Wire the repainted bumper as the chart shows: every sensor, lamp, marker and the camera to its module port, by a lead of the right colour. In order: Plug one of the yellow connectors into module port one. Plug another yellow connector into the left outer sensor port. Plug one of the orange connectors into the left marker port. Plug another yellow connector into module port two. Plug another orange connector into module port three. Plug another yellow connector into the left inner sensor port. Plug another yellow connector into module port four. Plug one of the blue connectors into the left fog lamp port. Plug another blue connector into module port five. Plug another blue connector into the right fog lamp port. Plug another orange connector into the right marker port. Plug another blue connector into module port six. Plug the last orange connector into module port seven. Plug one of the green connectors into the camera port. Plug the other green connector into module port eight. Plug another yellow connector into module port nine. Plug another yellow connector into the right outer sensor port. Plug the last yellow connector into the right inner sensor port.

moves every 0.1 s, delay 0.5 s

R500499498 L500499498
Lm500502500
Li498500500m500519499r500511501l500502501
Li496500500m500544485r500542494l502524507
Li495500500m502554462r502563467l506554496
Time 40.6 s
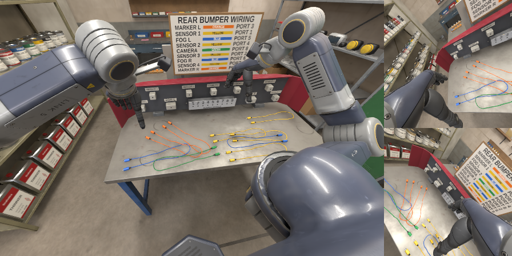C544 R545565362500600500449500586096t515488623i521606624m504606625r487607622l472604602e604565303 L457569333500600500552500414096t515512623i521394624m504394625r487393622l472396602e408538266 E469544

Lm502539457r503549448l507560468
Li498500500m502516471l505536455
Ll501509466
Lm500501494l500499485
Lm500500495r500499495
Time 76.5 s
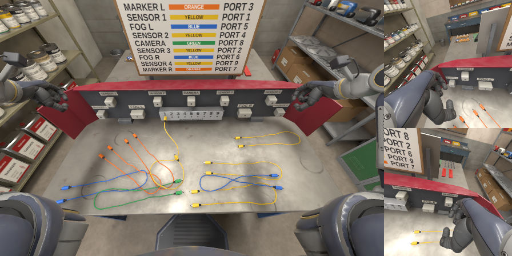C552 R601587343461592505526506596015t517526606i517568607m506543574r490541565l479540559e622588255 L391582338533593519551499414015t517474606i517432607m506457574r490460566l478461559e377579241 E500552

hold
hold
hold
hold
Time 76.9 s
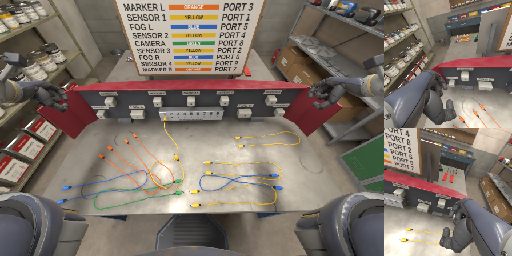C552 R611584342463593505516501599015t517526606i517568607m506543574r490541565l479540559e623586253 L391583338532593519551499414015t517474606i517432607m506457574r490460566l478461559e377579241 E500552

R499500499
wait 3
B500498500
B502490500
B504477500
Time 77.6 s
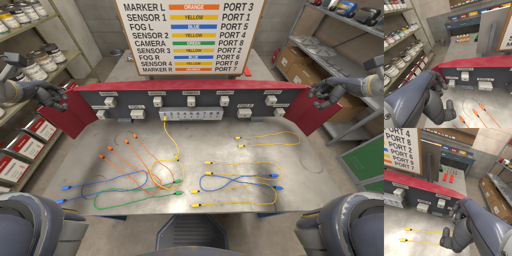C552 R611584342463593506516500599015t517526606i517568607m506543574r490541565l479540559e623586253 L391583338532593519551499414015t517474606i517432607m506457574r490460566l478461559e377579241 E500552

B506465501
R507503500 B507455501
B509446501
B509441501
B510439501
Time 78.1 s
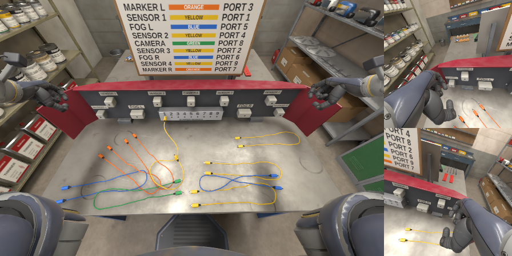C552 R611583342463593506516500599015t517526606i517568607m506543574r490541565l479540559e624586254 L391583338533593519551499414015t517474606i517432607m506457574r490460566l478461559e378579241 E500552

B510440501
B510442501
B508448501
B507456501
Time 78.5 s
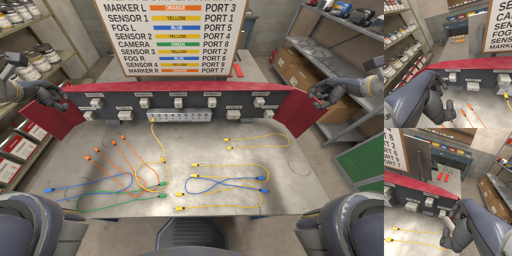C552 R612584342463593506516500599015t517526606i517568607m506543574r490541565l479540559e624586253 L391583338533593519551499414015t517474606i517432607m506457574r490460566l478461559e378579241 E500552

R498498498500500500500 B505467500
B504478500
hold
hold
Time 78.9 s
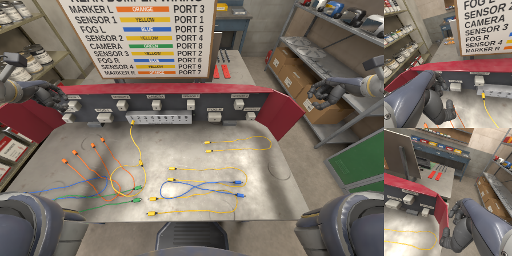C552 R611584342463593506516500599015t517526606i517568607m506543574r490541565l479540559e623586253 L390583338532593519551499414015t517474606i517432607m506457574r490460566l478461559e377579241 E500552

R496498499
hold
hold
hold
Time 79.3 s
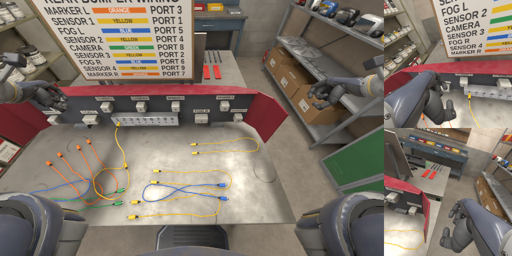C552 R610584342462592506516500599015t517526606i517568607m506543574r490541565l479540559e621586253 L390582338532593519551500414015t517474606i517432607m506457574r490460566l478461559e376580241 E500552

hold
hold
hold
hold
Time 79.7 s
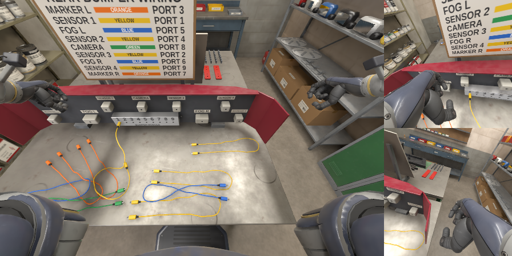C552 R611583342463593506515500599015t517526606i517568607m506543574r490541565l479540559e624586253 L391583338533593519552499414015t517474606i517432607m506457574r490460566l478461559e378580241 E500552

L503504496500496500500
L508510492500492500500
L514519485500485500500
L518527480500478500500
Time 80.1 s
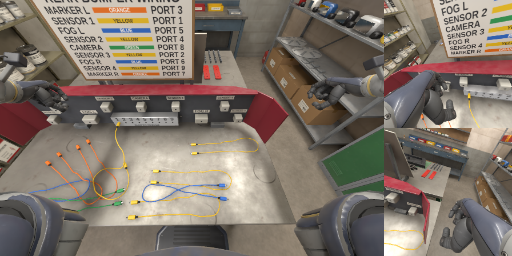C552 R611584342463593506516500599015t517526606i517568607m506543574r490541565l479540559e623586253 L391583338532593519551499414015t517474606i517432607m506457574r490460566l478461559e377579241 E500552

L522533477500473500500
L524536475500471500500e509521499
L525537475500470500500e508519507
L526537475499470500500e501504515
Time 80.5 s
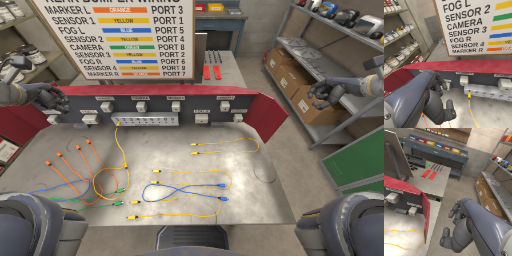C552 R611584342463593506516500599015t517526606i517568607m506543574r490541565l479540559e623586253 L392585337531593521556499417015t517474606i517432607m506457574r490460566l478461559e378581239 E500552

L525536475499470500500e495490524
L524535476499471500500e495487535
L521532479499474500500e497490540
L518528482499478500500e496474546
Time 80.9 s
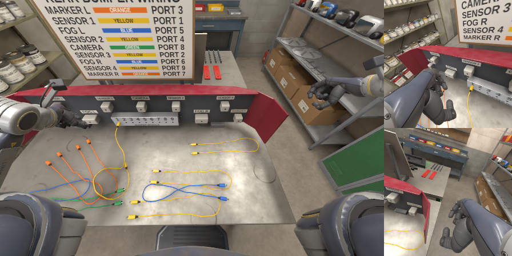C552 R611584342463593506516500599015t517526606i517568607m506543574r490541565l479540559e623586254 L401599328521593531583500444015t517474606i517432607m506457574r490460566l478461559e381589235 E500552

L517526483499479500500e496453556
L517528482498477500500e507450566
L519531480498474500500e519468566
L518532480499475500500e525490553
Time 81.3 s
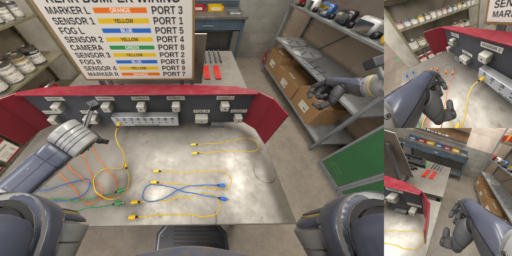C552 R611584342463593506516500599015t517526606i517568607m506543574r490541565l479540559e623586254 L411615318506593538599500486015t517474606i517432607m506457574r490460566l478461559e380588244 E500552

L516533482499478500500e524507537
L512531487499484500500e519509526
L506527493499492500500e514503518
L502520497499497499500e509499511
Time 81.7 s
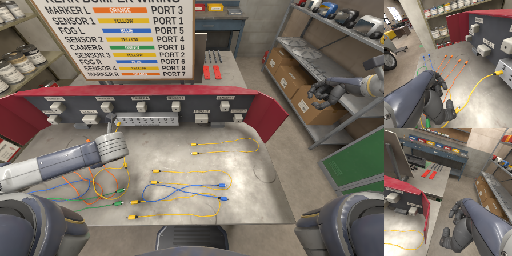C552 R611584342463593506516500599015t517526606i517568607m506543574r490541565l479540559e623586253 L419627310493592538598499519015t517474606i517432607m506457574r490460566l478461559e381573267 E500552

L500513499e505496507
L499506499e503496504
L499501499500500500500
hold
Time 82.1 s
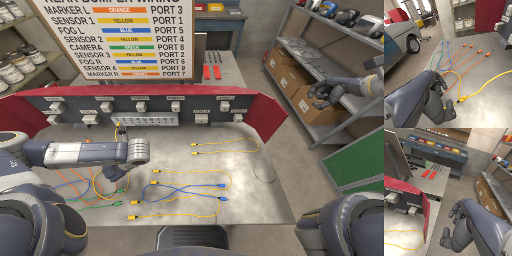C552 R611584342463593506516500599015t517526606i517568607m506543574r490541565l479540559e623586253 L425641303481592534587500548015t517474606i517432607m506457574r490460566l478461559e390573284 E500552

hold
hold
hold
L499500499
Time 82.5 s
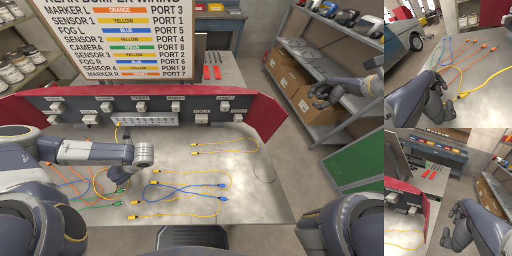C552 R611584342463593506516500599015t517526606i517568607m506543574r490541565l479540559e623586253 L426647302481593532586500551015t517474606i517432607m506457574r490460566l478461559e393572288 E500552

L498501499
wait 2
L497504509500499500500e503493506
L494509518e507487511
L493512523500499500500
L493514522
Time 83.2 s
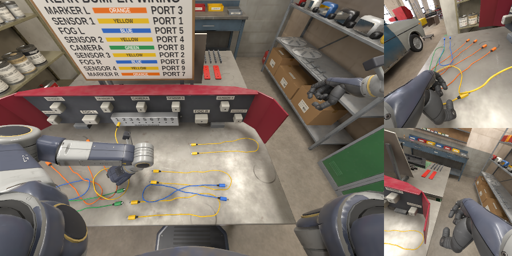C552 R611584342463593506516500599015t517526606i517568607m506543574r490541565l479540559e623586253 L426648302481593532586500551015t517474606i517432607m506457574r490460566l478461559e393572288 E500552

L495514514500499499500
L498513505
L502511500
L503509500
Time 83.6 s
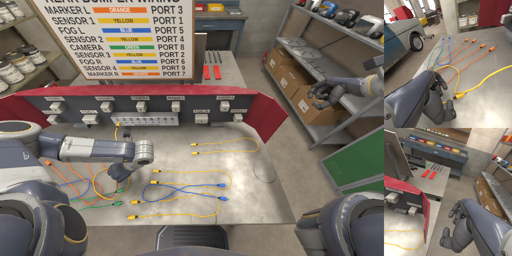C552 R611584342463593506516500599015t517526606i517568607m506543574r490541565l479540559e623586253 L425649306480593532586500552015t517474606i517432607m506457574r490460566l478461559e394569290 E500552

L505507498
L505505496
L503505497
L501505498
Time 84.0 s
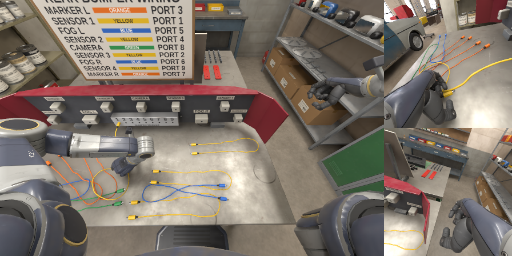C552 R611584342463593506516500599015t517526606i517568607m506543574r490541565l479540559e623586253 L423656313481593532585500553015t517474606i517432607m506457574r490460566l478461559e396571291 E500552

hold
L500503499500500500500
hold
hold
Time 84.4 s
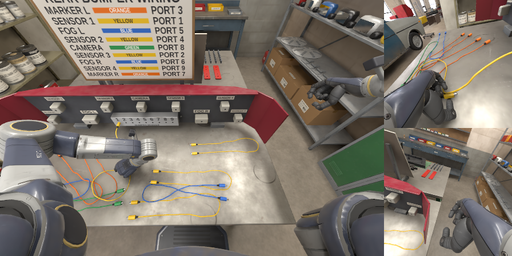C552 R611584342463593506516500599015t517526606i517568607m506543574r490541565l479540559e623586253 L425659312481593532585500553015t517474606i517432607m506457574r490460566l478461559e398574293 E500552

Lt500500501
L500500498i499500501
L501496497
L502490495t499500501
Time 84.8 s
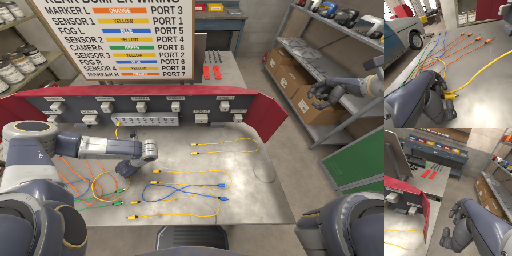C552 R611584342463593506516500599015t517526606i517568607m506543574r490541565l479540559e623586253 L425660312480593532585500553015t517474606i517432607m506457574r490460566l478461559e398574293 E500552

L503483493
L503482492
L502486494t500500499i500500499
L501492496
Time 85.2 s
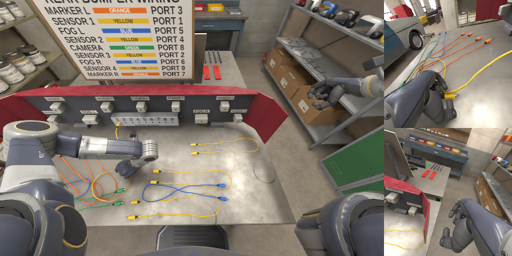C552 R611584342463593506516500599015t517526606i517568607m506543574r490541565l479540559e623586253 L425660312480593532585500553015t518474606i517432607m506457574r490460566l478461559e398574293 E500552

L500496498
hold
hold
hold
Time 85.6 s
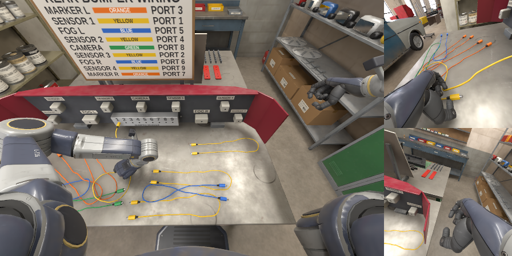C552 R611584342463593506516500599015t517526606i517568607m506543574r490541565l479540559e623586253 L427654310480593532585500553015t517474607i517432608m506457574r490460566l478461559e397571293 E500552

hold
hold
hold
hold
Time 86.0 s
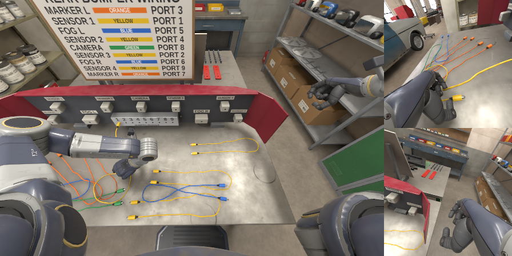C552 R611584342463593506516500599015t517526606i517568607m506543574r490541565l479540559e623586253 L427652309480593532585500553015t517474606i517432607m506457574r490460566l478461559e397570293 E500552

hold
L499501500500503500500
L498503501500507500500
L497505503500511500500
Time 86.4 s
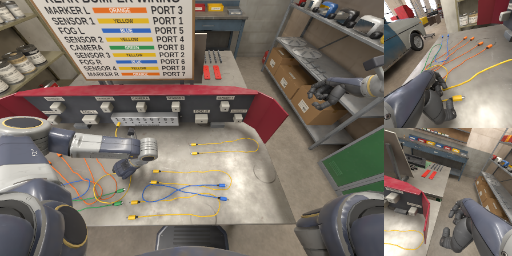C552 R611584342463593506516500599015t517526606i517568607m506543574r490541565l479540559e623586253 L427652309480593532585500553015t517474606i517432607m506457574r490460566l478461559e397570293 E500552

L497506504500513500500
L497507504500513500500e499499499
L497509504500512500500e499500499
L498512503500508500500
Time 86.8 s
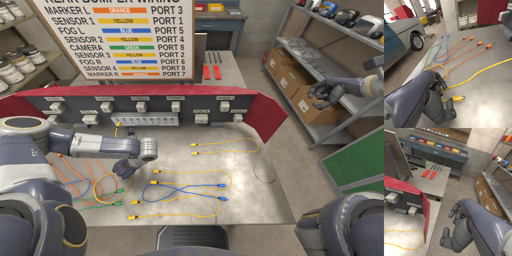C552 R611584342463593506516500599015t517526606i517568607m506543574r490541565l479540559e623586253 L427652309481593532586500551015t517474606i517432607m506457574r490460566l478461559e397570293 E500552

L499513502
L499511501
L499507500
L499504499t500500501
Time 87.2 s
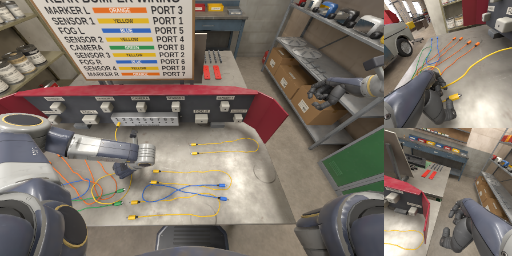C552 R611584342463593506516500599015t517526606i517568607m506543574r490541565l479540559e623586253 L426655311487593535594500535015t517474606i517432607m506457574r490460566l478461559e397568293 E500552

Li500500501
Lt500501502
hold
Lt500497501i500503501
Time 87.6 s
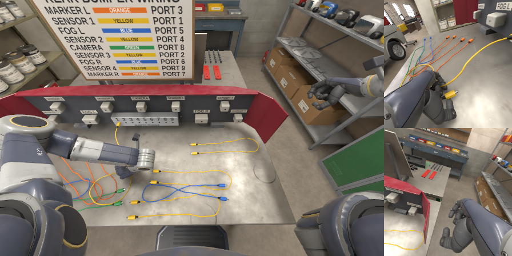C552 R611584342463593506516500599015t517526606i517568607m506543574r490541565l479540559e623586253 L426660312489593536596500528015t517474606i517432607m506457574r490460566l478461559e398570294 E500552

Lt500496501i500504501
Li500505501
Li500505500
Lt499498500i500505500
Lt499498500i500505500
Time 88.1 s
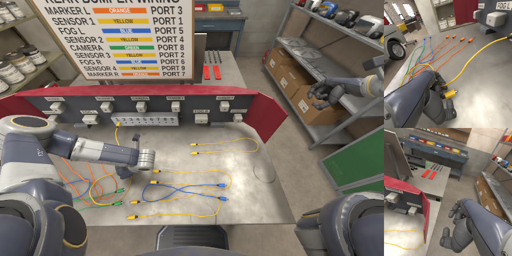C552 R611584342463593506516500599015t517526606i517568607m506543574r490541565l479540559e623586254 L426660313489593536596500528014t518474606i517432607m506457574r490460566l478461559e398570294 E500552

Lt499497501i500504501
Lt499497501i500504501
Lt499500501i500500501
Lt500493497i501507497m500500499r500500499l501499499
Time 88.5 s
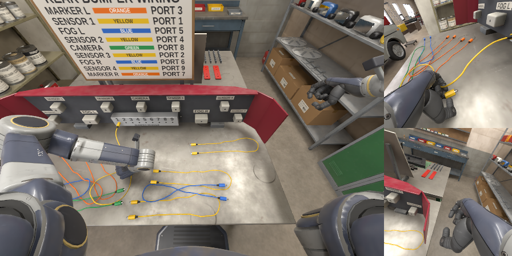C552 R611584342463593506516500599015t517526606i517568607m506543574r490541565l479540559e623586254 L426660313489593536596501528008t518470606i518437607m506457574r490460566l478461559e398570294 E500552

Lt501485493i503514492m500500497r500500497l501499498
Lt502480489i504518488m500500497l501500497
Lt502481490i504518489m500500497r500500497l500500497
L500500499m500500497r500500497
L500495499m500500497r500500497l501499498
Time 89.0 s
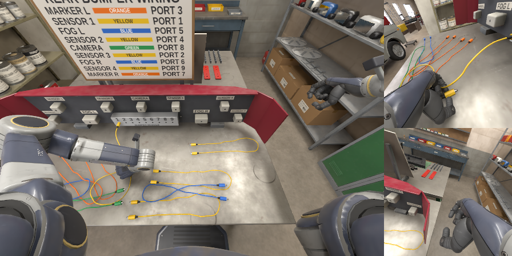C552 R611584342463593506516500599015t517526606i517568607m506543574r490541565l479540559e623586254 L426660313489593536596501529004t518468606i518441608m506457574r490460566l478461559e398570294 E500552

L499484500t502481490m500500497r500500497l501499498
L499473500t501485493i503515492m500500497r500500497l500499498
L500466498t501489495i502512494m500500497l500500498
L499463498t501492497i502510496m500500497r500499497l500500498
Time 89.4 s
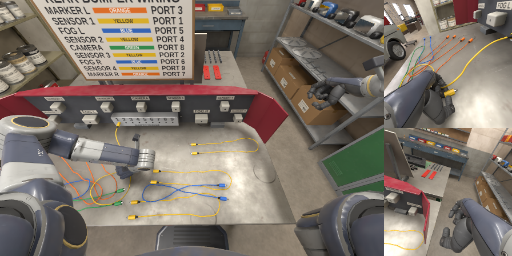C552 R611584342463593506516500599015t517526606i517568607m506543574r490541565l479540559e623586253 L426660313489593536596501529001t518466604i519442606m506457571r490460563l479461556e398571294 E500552

L499469499t501490495i502511494l500499498e493482494
L499479500t501488494i503513493m500499498
L499490500t501485493i503515491r499498499
Lt501490495i502512494m500499499l500499499
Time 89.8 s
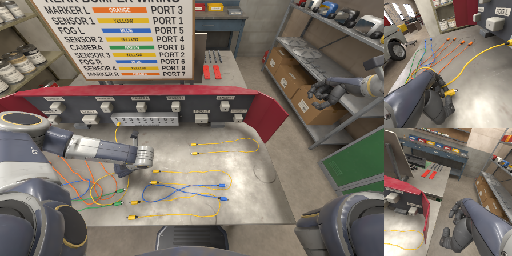C552 R611584342463593506516500599015t517526606i517568607m506543574r490541565l479540559e623586253 L426654313489593536596500529001t518465605i518442607m506457567r490460559l479460553e397566293 E500552

L500500499t501491496i502511495
Lr500499500
L499500499i502511494
L493498501501501499500
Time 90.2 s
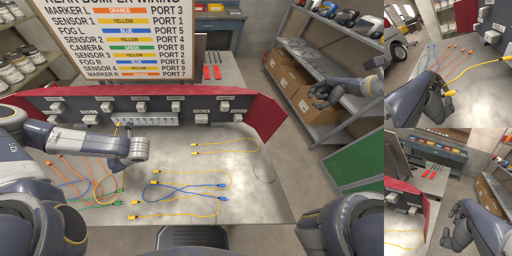C552 R611584342463593506516500599015t517526606i517568607m506543574r490541565l479540559e623586253 L426642312489593535596500529001t518466606i518442608m506457564r491459557l479459551e394558291 E500552

L484495503
L471490505501502498500
L459487508501504496500
L450485510501505495500e472470444
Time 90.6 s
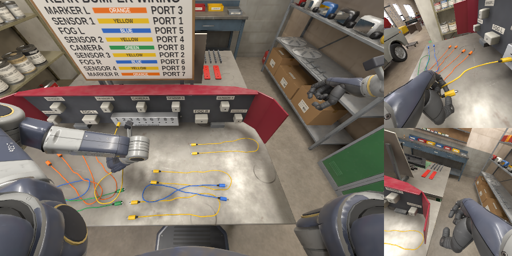C552 R611584342463593506516500599015t517526606i517568607m506543574r490541565l479540559e623586253 L426640313489593535596500529002t517466606i519442609m506455562r490457556l478458550e394557291 E500552

L446483511501505495500t502489495i503512493l500500501e474480436
L445482512501505496500t502487494i503514492e479487436
L445482512501505496500t502489495i501512493e487493443
L446483513501505496500e493493453
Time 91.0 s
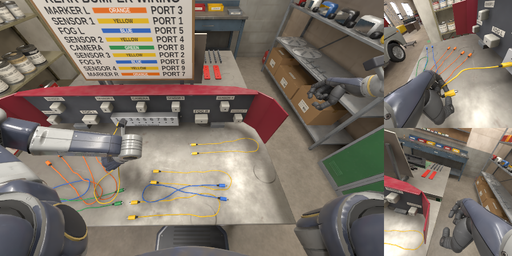C552 R611584342463593506516500599015t517526606i517568607m506543574r490541565l479540559e623586253 L419638314491593537596498527002t517466606i518442609m506455562r490457556l478458550e389552284 E500552

L445482513502505496500t502487494i502514492e497496461
L445482512501505496500t502485492i503515490e499497470
L445482511501504495500t502483491i503517489
L445482512501504495500t503481489i503519487
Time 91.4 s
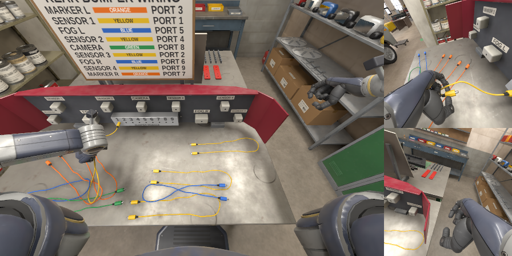C552 R611584342463593506516500599015t517526606i517568607m506543574r490541565l479540559e623586253 L397631320501593538598491520002t517466606i521443609m506455562r490457556l478458551e379542259 E500552

L445482512501504496500t504479488i504520486
L447483513500503496500
L451486514500503496500t504479487
L463493516501503497500e496520513
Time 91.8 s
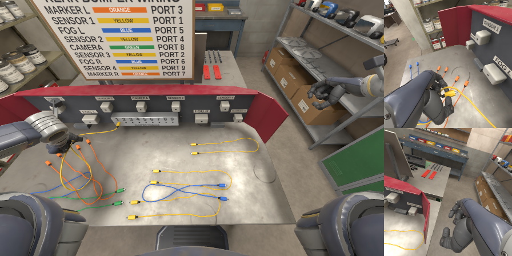C552 R611584342463593506516500599015t517526606i517568607m506543574r490541565l479540559e623586253 L373624325510592539598484512002t517466606i519443609m506455562r490457556l478458551e377539241 E500552

L476500518e496522519
L488506520500501500500e499514522
L497508519t504481489i504518488e500510523
L501507514
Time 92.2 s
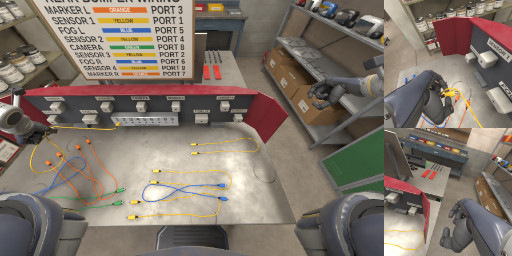C552 R611584342463593506516500599015t517526606i517568607m506543574r490541565l479540559e623586253 L350616331519591538597477507001t516466606i519443608m506455562r490457556l478458551e377540239 E500552

L501504508t503486493i503514492m500499499r500499499l500500499
L500501503t502490495i502511494
hold
Lm500500501l501500500
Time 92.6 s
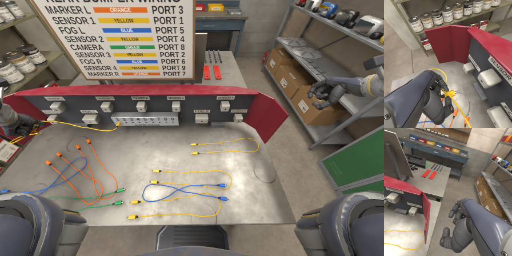C552 R611584342463593506516500599015t517526606i517568607m506543574r490541565l479540559e623586253 L338616339523590538596474504001t516466606i518443608m506455562r490457556l478458551e376548246 E500552

hold
hold
hold
hold
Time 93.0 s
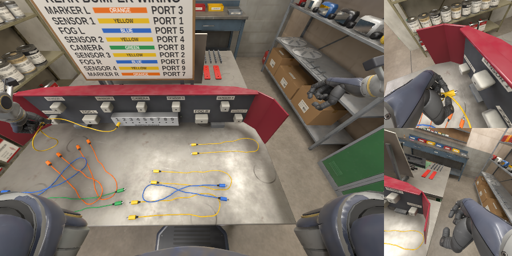C552 R611584342463593506516500599015t517526606i517568607m506543574r490541565l479540559e623586253 L338618344523590538596474504002t516466606i518443609m506455562r490456556l478458550e376550251 E500552

L501499499
hold
hold
hold
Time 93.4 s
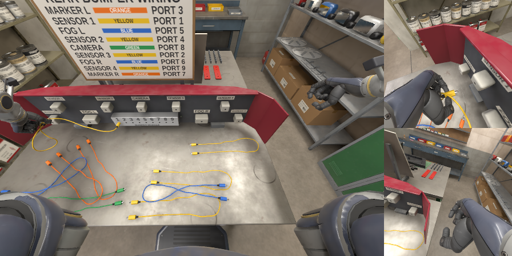C552 R611584342463593506516500599015t517526606i517568607m506543574r490541565l479540559e623586253 L338618344523590538597474504002t516466606i518443609m506454563r490456555l478458550e376550251 E500552

hold
L500499506498498500500
L500499513496496500500
L499499518496495500500t502488494r500501500
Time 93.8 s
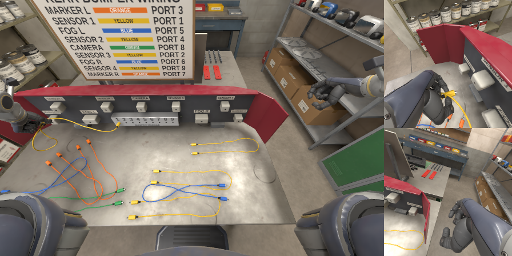C552 R611584342463593506516500599015t517526606i517568607m506543574r490541565l479540559e623586253 L338618344523590538597474504002t516466606i518443609m506454563r490456555l478458550e376550251 E500552

L499499519496496500500t502489495
L499499516
L500499512499499500500
L500499508
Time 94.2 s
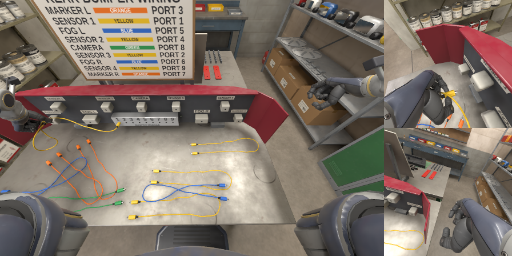C552 R611584342463593506516500599015t517526606i517568607m506543574r490541565l479540559e623586254 L338618346522590537596474506002t516466606i518443609m506454563r490456555l478458550e376550253 E500552

L500499507
L501499506
L502499506
L502499508501500500500t502488494
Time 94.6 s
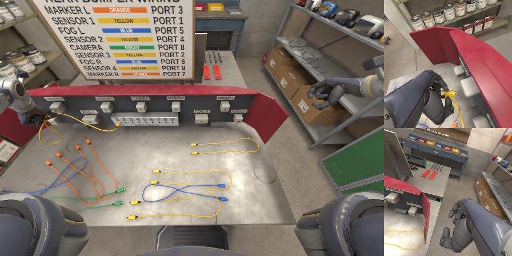C552 R611584342463593506516500599015t517526606i517568607m506543574r490541565l479540559e623586253 L338618353521592533596474512002t516466606i518443609m506454563r490457555l478458550e379551264 E500552

L503499509t503486493i503514492
L504500510t504484492i503516490
L504500510t505483491i504517489
L504500510t505481489i504519487
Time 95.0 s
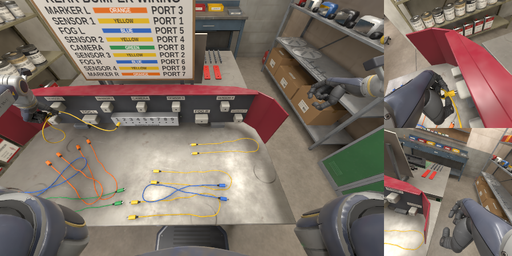C552 R611584342463593506516500599015t517526606i517568607m506543574r490541565l479540559e623586253 L338618357520592533596474512002t516466606i518443609m506454563r490457555l478458550e380552269 E500552

L505500510t506479488i504520486
L505499510
L505497509
L504498505
